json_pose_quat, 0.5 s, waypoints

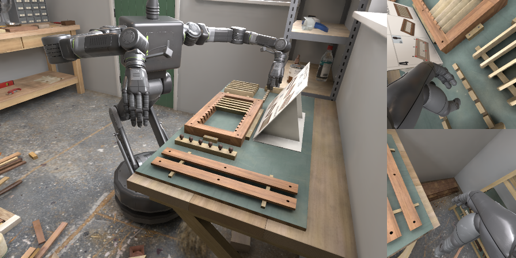R 591 -334 986, 0 0 -100, 91 -41 0, 96, tips 15 -12 123, 21 106 124, 4 106 125, -13 107 122, -28 104 102. L 374 568 873, -16 27 -95, -48 82 31, 28, tips 15 -26 124, 24 -68 125, 7 -69 125, -10 -40 66, -21 -39 59. Base. Camera 1270 -648 1333, -70 53 -47, 58 81 5
{"right": {"position": [0.591, -0.334, 0.986], "rotation": [0.001, -0.839, -0.544, 0.000], "gripper": 0.096, "thumb": [0.015, -0.012, 0.123], "index": [0.021, 0.106, 0.124], "middle": [0.004, 0.106, 0.125], "ring": [-0.013, 0.107, 0.122], "little": [-0.028, 0.104, 0.102]}, "left": {"position": [0.374, 0.568, 0.873], "rotation": [0.043, 0.257, -0.953, -0.151], "gripper": 0.028, "thumb": [0.015, -0.026, 0.124], "index": [0.024, -0.068, 0.125], "middle": [0.007, -0.069, 0.125], "ring": [-0.010, -0.040, 0.066], "little": [-0.021, -0.039, 0.059]}, "base": [0.000, 0.000, 0.000]}

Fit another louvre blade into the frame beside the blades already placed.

{"right": {"position": [0.591, -0.333, 0.986]}, "left": {"position": [0.354, 0.679, 0.867], "rotation": [0.035, 0.260, -0.957, -0.123], "thumb": [0.015, -0.025, 0.124], "index": [0.023, -0.069, 0.125], "middle": [0.006, -0.069, 0.125]}}
